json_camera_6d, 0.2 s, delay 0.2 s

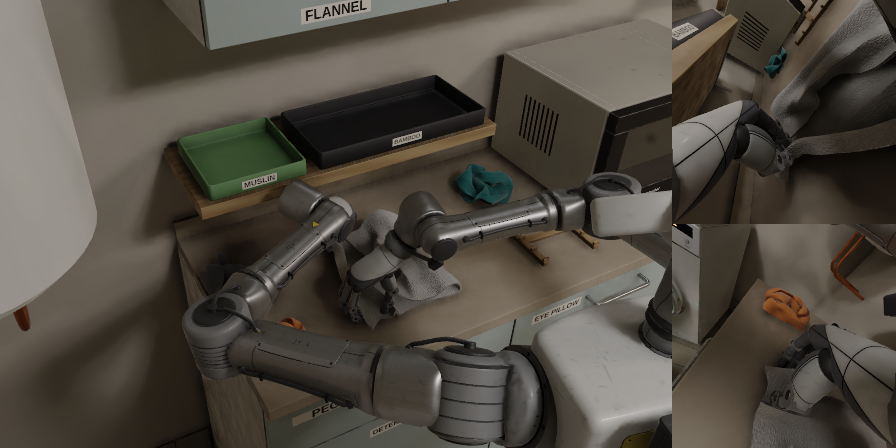R 70 177 1385, 4 79 61, -97 19 -18, 40, tips 14 23 134, 25 79 136, 7 80 136, -11 79 131. L -10 35 1511, -18 55 81, -74 47 -48, 1, tips 17 -44 134, 25 -61 135, 6 -62 136, -11 -55 132. Base. Camera 996, -1 -80 -61
{"right": {"position": [0.070, 0.177, 1.385], "rotation": [0.259, 0.583, -0.770, -0.965, 0.186, -0.184], "gripper": 0.040, "thumb": [0.014, 0.023, 0.134], "index": [0.025, 0.079, 0.136], "middle": [0.007, 0.080, 0.136], "ring": [-0.011, 0.079, 0.131]}, "left": {"position": [-0.010, 0.035, 1.511], "rotation": [0.650, 0.688, -0.324, -0.739, 0.470, -0.483], "gripper": 0.001, "thumb": [0.017, -0.044, 0.134], "index": [0.025, -0.061, 0.135], "middle": [0.006, -0.062, 0.136], "ring": [-0.011, -0.055, 0.132]}, "base": [0.000, 0.000, 0.000]}

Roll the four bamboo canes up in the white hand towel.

{"right": {"position": [0.075, 0.177, 1.388], "rotation": [0.257, 0.582, -0.772, -0.966, 0.185, -0.182], "gripper": 0.025, "thumb": [0.015, 0.039, 0.130], "index": [0.024, 0.070, 0.134], "middle": [0.007, 0.074, 0.134], "ring": [-0.011, 0.073, 0.131]}, "left": {"position": [-0.010, 0.035, 1.511], "rotation": [0.649, 0.688, -0.325, -0.739, 0.470, -0.483], "gripper": 0.000, "thumb": [0.018, -0.060, 0.127], "index": [0.023, -0.051, 0.131], "middle": [0.006, -0.055, 0.133], "ring": [-0.011, -0.055, 0.132]}, "base": [0.000, 0.000, 0.000]}
